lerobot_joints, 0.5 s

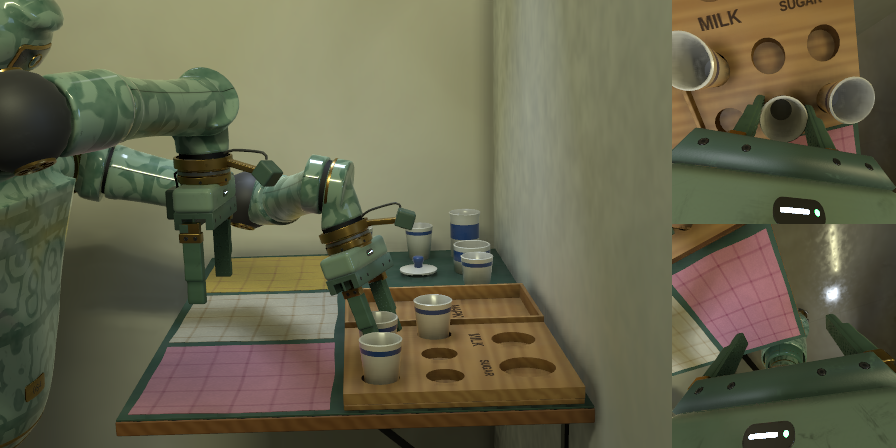R joints 131 32 -101 112 -100 103 -134, 457 -106 167, 0 0 -100, 0 -100 0, 110. L joints 88 12 -67 78 90 -108 74, 651 29 58, 34 -10 -94, -32 -95 -1, 53. Torso joints 195. Base. Camera 773 -1188 467, -14 97 -21, 99 14 -4
{"right_j1.pos": 131.4, "right_j2.pos": 31.6, "right_j3.pos": -100.8, "right_j4.pos": 112.3, "right_j5.pos": -100.1, "right_j6.pos": 102.5, "right_j7.pos": -134.4, "right_grip.pos": 100, "left_j1.pos": 88.4, "left_j2.pos": 12.0, "left_j3.pos": -67.3, "left_j4.pos": 77.8, "left_j5.pos": 89.8, "left_j6.pos": -107.9, "left_j7.pos": 74.0, "left_grip.pos": 48, "t1.pos": 195.0, "forward.pos": 0.0, "left.pos": 0.0, "turn_left.pos": 0.0}

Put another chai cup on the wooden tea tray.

{"right_j1.pos": 131.4, "right_j2.pos": 31.6, "right_j3.pos": -100.8, "right_j4.pos": 112.3, "right_j5.pos": -100.1, "right_j6.pos": 102.5, "right_j7.pos": -134.3, "right_grip.pos": 100, "left_j1.pos": 88.3, "left_j2.pos": 11.8, "left_j3.pos": -67.4, "left_j4.pos": 77.5, "left_j5.pos": 89.6, "left_j6.pos": -107.7, "left_j7.pos": 73.9, "left_grip.pos": 46, "t1.pos": 195.0, "forward.pos": 0.2, "left.pos": -0.2, "turn_left.pos": 0.0}
